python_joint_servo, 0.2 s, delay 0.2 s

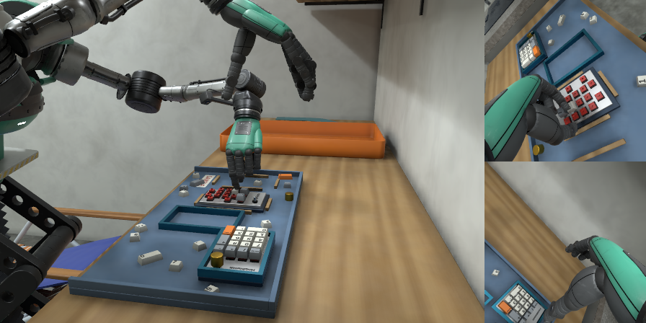R joints 88 48 -57 104 -120 91 -134, 563 -190 280, 0 0 -100, 100 0 0, 96, tips 15 -12 123, 21 106 124, 4 106 125, -13 107 122, -28 104 102. L joints 67 26 -58 75 86 -84 -64, 529 65 57, 4 10 -99, 22 97 11, 13, tips 15 -25 125, 15 -64 124, 6 -43 74, -10 -40 66, -21 -39 60. Torso joints 236. Base. Camera 498 -824 347, 4 96 -27, 100 -5 -1
right.servo_j([1.528, 0.845, -1.000, 1.811, -2.089, 1.595, -2.337])
right.gripper.move(0.096)
right.move_thumb(0.015, -0.012, 0.123)
right.move_index(0.021, 0.106, 0.124)
right.move_middle(0.004, 0.106, 0.125)
right.move_ring(-0.013, 0.107, 0.122)
right.move_little(-0.028, 0.104, 0.102)
left.servo_j([1.169, 0.462, -1.004, 1.317, 1.510, -1.467, -1.114])
left.gripper.move(0.013)
left.move_thumb(0.015, -0.025, 0.125)
left.move_index(0.015, -0.064, 0.124)
left.move_middle(0.006, -0.043, 0.074)
left.move_ring(-0.010, -0.040, 0.066)
left.move_little(-0.021, -0.039, 0.060)
torso.move(0.236)
base.move(0.000, 0.000, 0.000)

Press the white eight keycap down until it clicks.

right.servo_j([1.522, 0.844, -1.004, 1.802, -2.093, 1.586, -2.342])
left.servo_j([1.167, 0.462, -1.009, 1.309, 1.503, -1.470, -1.118])
left.gripper.move(0.015)
left.move_thumb(0.015, -0.027, 0.125)
left.move_index(0.014, -0.068, 0.126)
left.move_middle(0.006, -0.043, 0.075)
